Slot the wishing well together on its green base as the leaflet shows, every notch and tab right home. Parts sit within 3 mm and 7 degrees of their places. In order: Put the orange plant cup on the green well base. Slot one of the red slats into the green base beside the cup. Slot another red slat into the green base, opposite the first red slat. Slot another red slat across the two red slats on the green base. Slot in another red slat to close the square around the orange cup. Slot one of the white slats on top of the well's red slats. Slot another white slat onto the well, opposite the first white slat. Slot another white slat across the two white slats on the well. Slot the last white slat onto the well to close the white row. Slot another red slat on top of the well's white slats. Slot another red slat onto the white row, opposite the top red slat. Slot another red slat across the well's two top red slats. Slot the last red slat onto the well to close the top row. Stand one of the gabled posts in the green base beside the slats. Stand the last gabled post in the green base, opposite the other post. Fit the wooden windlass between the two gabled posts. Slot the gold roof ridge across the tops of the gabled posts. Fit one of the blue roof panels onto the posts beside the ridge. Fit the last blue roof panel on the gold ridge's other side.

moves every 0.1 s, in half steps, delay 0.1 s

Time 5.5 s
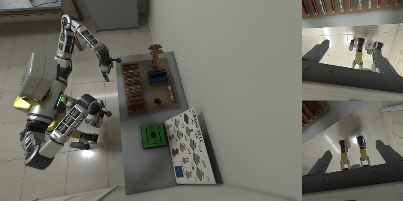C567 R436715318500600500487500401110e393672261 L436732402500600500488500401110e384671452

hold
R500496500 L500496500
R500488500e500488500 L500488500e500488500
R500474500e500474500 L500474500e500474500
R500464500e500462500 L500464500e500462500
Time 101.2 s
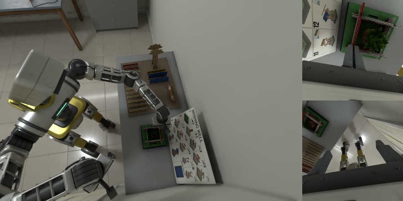C567 R460672248500600500450500414110e395634223 L525755313502599484401500486003e477704376

L500512500
L500510500
L500510500
L500510500
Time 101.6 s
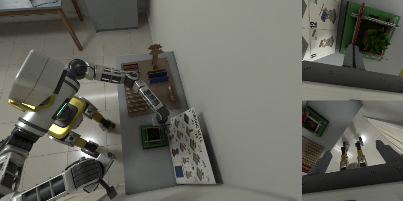C567 R460672248500600500450500414110e395634223 L525758313502599484401499486003e477705376

hold
hold
L500502500501500502510
hold
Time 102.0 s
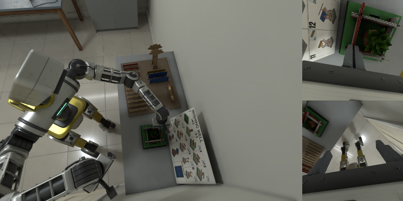C567 R460672248500600500450500414110e395634223 L525758313502599484401500486003e476706376

L500502500
hold
L500498500
L499476503500498500500
L496448506500496500500
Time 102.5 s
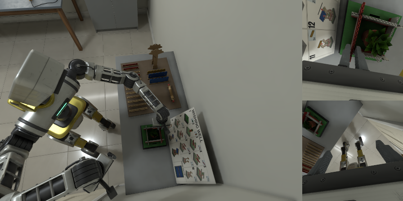C567 R460672248500600500450500414110e395634223 L525759313501599484401499486013e476706375

L483440533500486500500e504480549
L465454564500474500500
L454478587500466500500
L450500594500462500500
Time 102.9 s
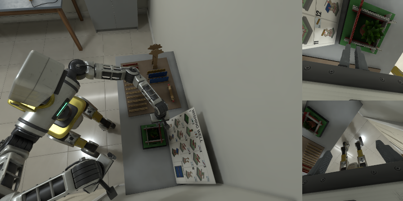C567 R460672248500600500450500414110e395634223 L521748320503599484403499476013e477703386

L448512597501460502500
L448514597501460502500
L448514597501460502500
L448514597501458502500
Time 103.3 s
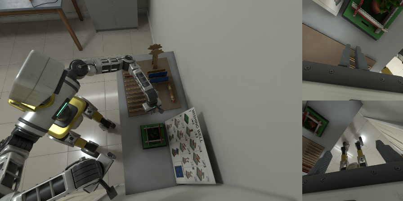C567 R460672248500600500450500414110e395634223 L510749340508599486414500449013e468703408

L448514597501458502500
L448512597500460500500
L448512597500462500500
L448512597499462503500
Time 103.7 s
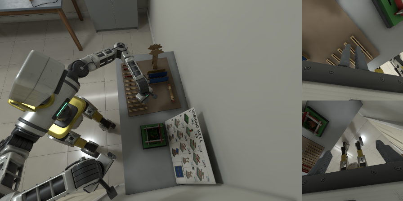C567 R460672248500600500450500414110e395634223 L499752361512599490433500425013e455696428

L448512597499460503500
L448512597500460500500
L448512597502460499500
L448512597501460502500e438410515
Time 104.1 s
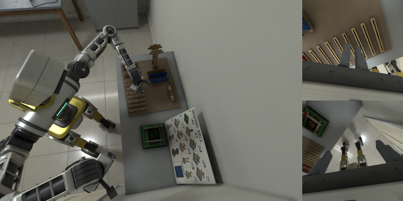C567 R460672248500600500450500414110e395634223 L488754382514599493458500409013e440676440

L448512597501460502500
L448512597500460500500
L448512597500462500500
L448512597500462500500
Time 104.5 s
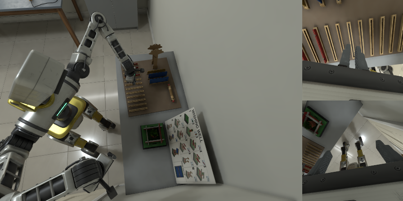C567 R460672248500600500450500414110e395634223 L476757402516599498487500401013e427657442

L450524594501462502500
L454540587501464502500
L467550561500476500500
L484552530502488499500
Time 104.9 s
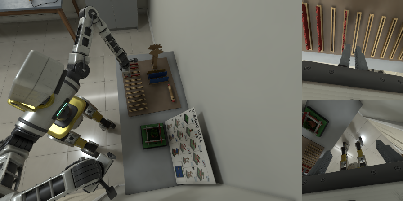C567 R460672248500600500450500414110e395634223 L465762422515599502515500401013e420649441

L495538507
hold
hold
L500498500
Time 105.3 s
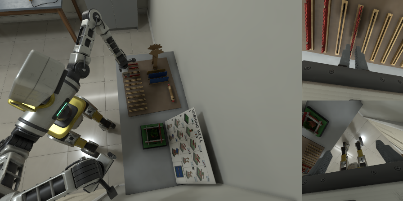C567 R460672248500600500450500414110e395634223 L463770426516599503520500402013e422654442

L500500500
L501518502
L498536501
L500532500
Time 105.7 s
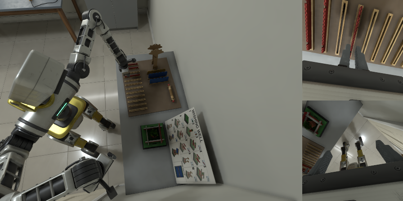C567 R460672248500600500450500414110e395634223 L463771426515599504520500402013e423655442

hold
hold
hold
L500500500498500501487
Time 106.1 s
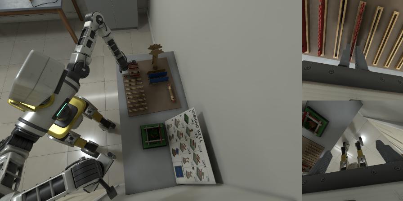C567 R460672248500600500450500414110e395634223 L463775426515599504520500402013e425658443

hold
L500498500500500500500
L500476500
L502448499e472460494
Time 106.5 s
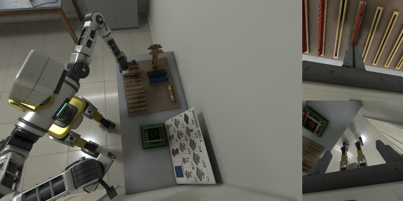C567 R460672248500600500450500414110e395634223 L463775426515599503520500402003e425658443

L505430482500506500500
L514424460500516500500
L523444433500528500500
L530470412500536500500
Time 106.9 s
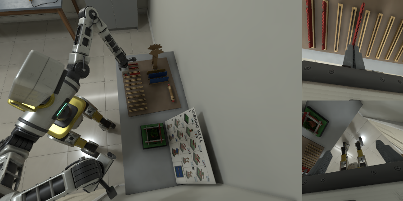C567 R460672248500600500450500414110e395634223 L465762422516599503515500401003e419648441

L534484401500540500500
L535486398498540501500
L533484399498540501500
L534484401500538500500
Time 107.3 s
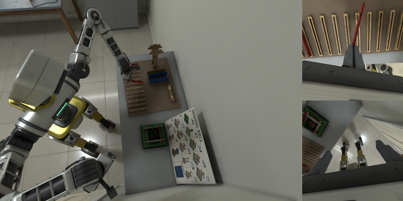C567 R460672248500600500450500414110e395634223 L471756402515599498487500401003e425654441

L534486401500540500500
L534486401500540500500
L534484401499540498500
L535484400499538498500
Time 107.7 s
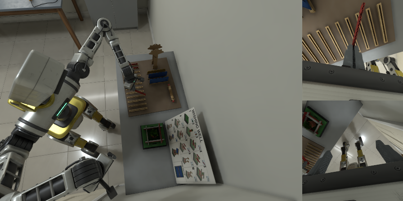C567 R460672248500600500450500414110e395634223 L478753381513599494458500409003e437670441

L534486401500538500500
L534486401500540500500e569598437
L534484401500540500500e568578426
L531484400500540500500
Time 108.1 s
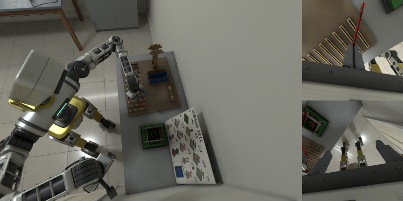C567 R460672248500600500450500414110e395634223 L486750360511599490434500425003e451693431

L531486400500540500500
L532486402499540498500
L532484402499538498500
L532484402500538500500
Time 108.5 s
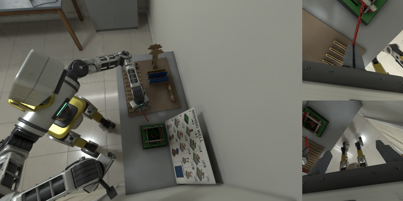C567 R460672248500600499450500414110e395634223 L493746338507599487414500448003e465705412

L532484402500540500500
L532486402499540498500
L525508421499532498500
L517536445497522499500
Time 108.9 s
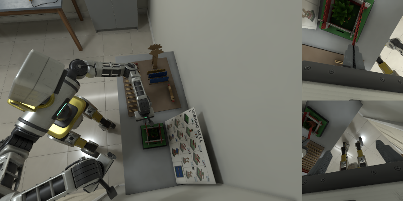C567 R460672248500600499450500414110e395634223 L500743317503599486403500475003e474706391

L511554472497510499500
L505556491
L500538500
L499514503500500500500
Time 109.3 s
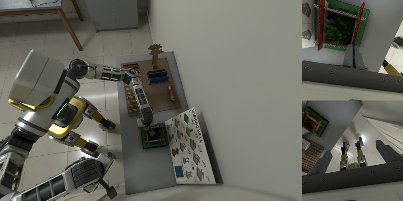C567 R460672248500600500450500414110e395634223 L502752309502599485401500485003e474709384

hold
hold
hold
L500504500
L502508499
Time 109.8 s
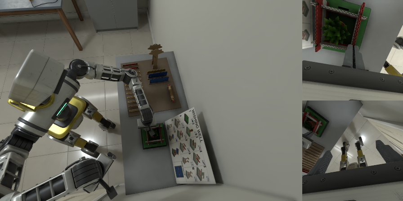C567 R460672248500600500450500414110e395634223 L502754310502599485401500486003e474710384

L500512500
L500512500
L501512502
L500512500
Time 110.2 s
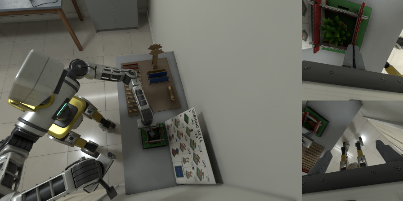C567 R460672248500600500450500414110e395634223 L502757310502599485401500486003e473711384

L500512500
L500510500
hold
hold
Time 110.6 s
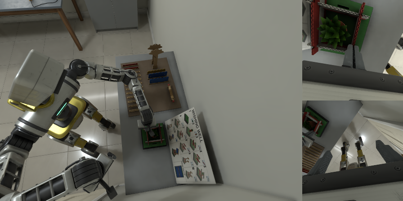C567 R460672248500600500450500414110e395634223 L502758310502599484401500486003e473712384

L500502500501500502510
hold
L500502500
hold
L500490500
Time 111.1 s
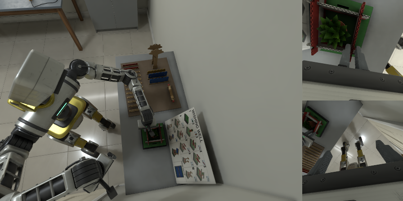C567 R460672248500600500450500414110e395634223 L502759310501599485401499486013e473712384

L499464503
L495444518500494500500
L485444550500482500500
L475462579500472500500e487484582
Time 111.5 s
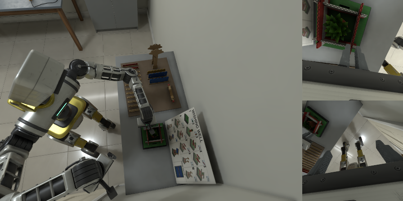C567 R460672248500600500450500414110e395634223 L502751312502599485402499482013e474710385

L470486597500466500500e474486600
L469504604500464500500
L465512606501464502500
L465512606501462502500
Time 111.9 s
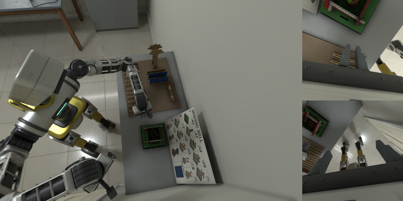C567 R460672248500600500450500414110e395634223 L495748333506599486409500458013e468707405

L466512608500462500500
L468512607500464500500
L467512605501464502500
L467512605501464502500
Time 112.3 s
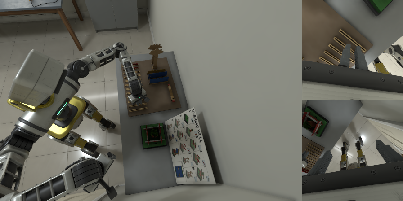C567 R460672248500600500450500414110e395634223 L488751356510599488424500435013e455698427

L466512608500464500500
L466510608500462500500
L466510608500462500500
L465510606500464500500e433396513
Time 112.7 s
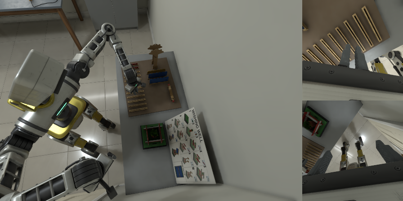C567 R460672248500600500450500414110e395634223 L480753379513599491445500416013e440675440

L466510608500464500500e438412501
L468510607500464500500
L466512608501462502500
L466512608501462502500
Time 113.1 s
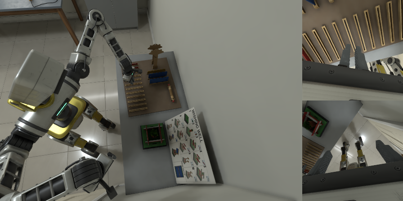C567 R460672248500600500450500414110e395634223 L473755402515599495470500405013e427654441

L466510608500464500500
L465510606500464500500
L465512606500464500500
L466518604503464501500
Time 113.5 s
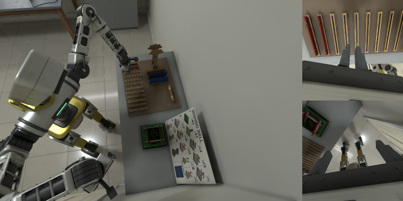C567 R460672248500600500450500414110e395634223 L466758425516599499497499400013e419645439

L470532597503466501500
L475544579500474500500
L485552546500484500500
L494544519
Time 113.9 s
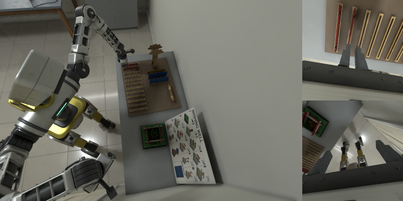C567 R460672248500600500450500414110e395634223 L460765444515599502519499402013e417646440

L497524504
hold
hold
hold
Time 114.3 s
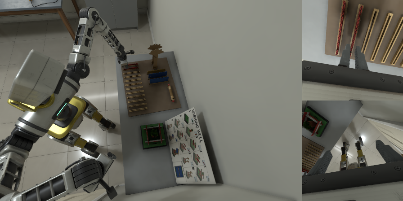C567 R460672248500600500450500414110e395634223 L459770445515599503520500402013e421650441

L502520499
L502538499
L502532499
hold
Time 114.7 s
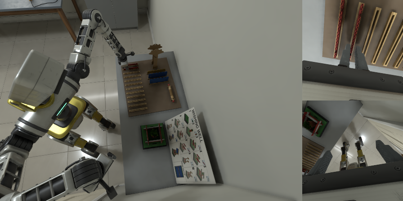C567 R460672248500600500450500414110e395634223 L459775444515599503520500402013e424653442

hold
hold
L500500500500500500487
hold
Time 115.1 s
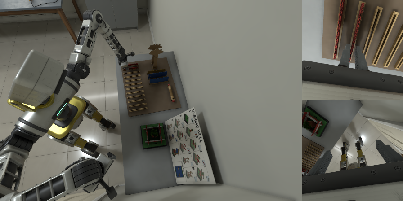C567 R460672248500600500450500414110e395634223 L459775445515599503520500402013e424654442

hold
L500500500
L500496500
L502472499
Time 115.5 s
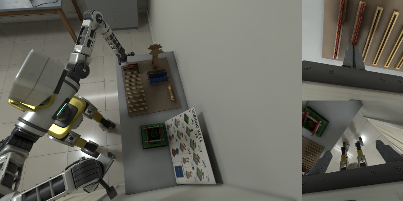C567 R460672248500600500450500414110e395634223 L459775445515599503520500402003e424654442

L504444494
L509430469e463452487
L517430440e472456485
L526448418e494474487
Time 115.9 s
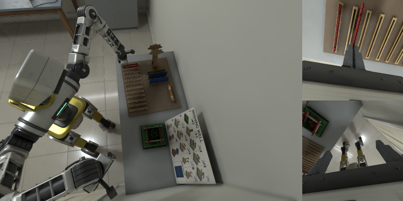C567 R460672248500600500450500414110e395634223 L461764440515599503520500402003e419647440

L530470403
L534482396500502500500
L535484396
L533482395
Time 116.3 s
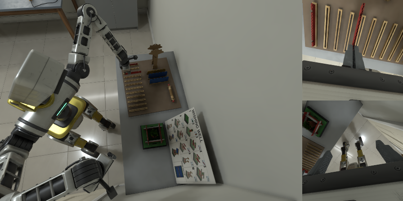C567 R460672248500600500450500414110e395634223 L468757420515599504519501402003e420645439

L533482395
L533482395498502501500
L535482394
L533482395
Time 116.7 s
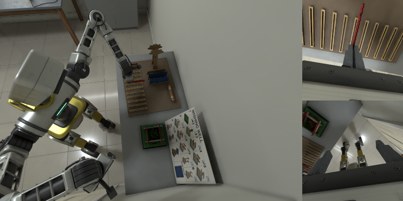C567 R460672248500600500450500414110e395634223 L475753397515599503519500402003e428655441

L534482396
L534482396499502498500
L534482396
L534482396
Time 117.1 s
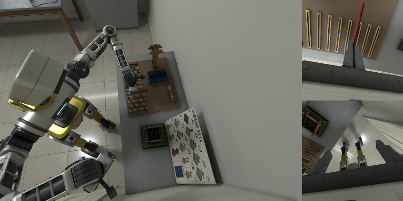C567 R460672248500600500450500414110e395634223 L482748375515599502518499402003e442678439

L533482395e579610412
L533482395500502500500e577582398
L533482395
L531482396500502500500e565532392
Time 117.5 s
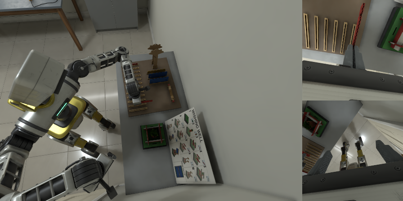C567 R460672248500600500450500414110e395634223 L489744352515599502517500401003e459702422

L530482394e563498397
L533482395500502500500e560470404
L533482395e549466405
L534480396e535480400
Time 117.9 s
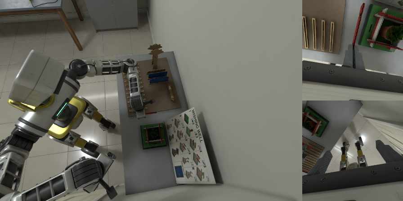C567 R460672248500600500450500414110e395634223 L497741330515599503516501401003e472704399

L533482395499502498500e525488396
L533482395e518484395
L534484396497502499500
L531500404
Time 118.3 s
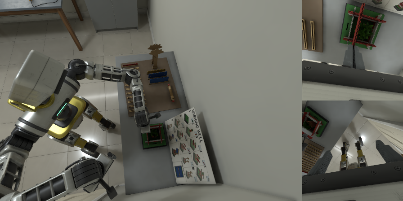C567 R460672248500600499450500414110e395634223 L504736307515599503515501401003e479699376

L526518416
L517544445
L509564473
L504568494
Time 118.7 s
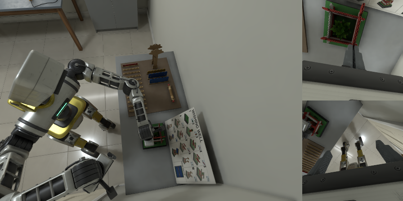C567 R460672248500600500450500414110e395634223 L508742292515599503515500401003e478698359

L502556499500502500500
L500532500
hold
hold
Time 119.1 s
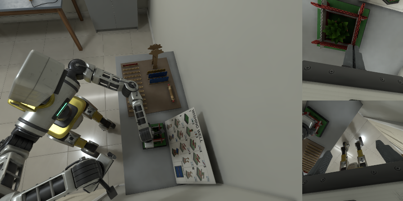C567 R460672248500600500450500414110e395634223 L509751292515599502514500401003e476703358

hold
L501502502
L503506501497498499500
L503510501
L501512502498500501500
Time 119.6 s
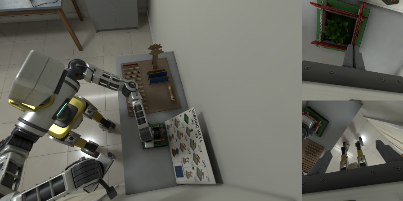C567 R460672248500600500450500414110e395634223 L509752292516599501515499401003e476703358

L500512500
L500512500
L500512500
L500512500
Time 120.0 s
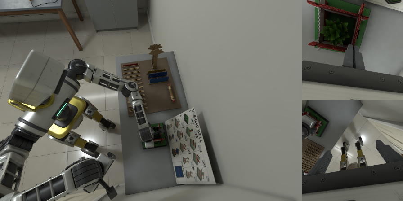C567 R460672248500600500450500414110e395634223 L509754292515599501514499401003e476704359

hold
hold
hold
L498502501500500500510
hold
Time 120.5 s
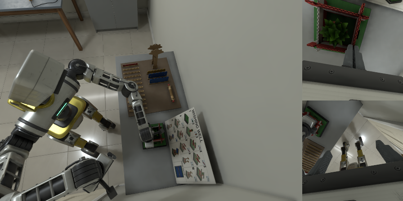C567 R460672248500600500450500414110e395634223 L509755292516599501515499401003e475705359

L500502500
hold
L500484500
L499456503
